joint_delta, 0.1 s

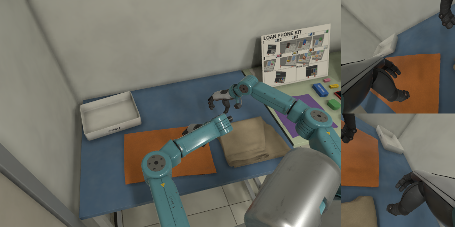R joints 101 22 -83 52 90 -57 -9, 719 -140 913, 0 0 -100, 79 61 0, 52, tips 15 14 124, 21 80 125, 4 80 125. L joints 105 7 -91 84 58 -104 111, 585 33 912, 0 0 -100, -79 -61 1, 51, tips 15 -14 124, 21 -80 125, 4 -80 125. Torso joints 204. Base. Camera 32 288 1781, 64 -17 -75, -32 -95 -6

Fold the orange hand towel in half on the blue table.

R500500500499499500500501t500500500i500500500m500500500 L500501500500500501499501t500500500i500500500m500500500 B501499502
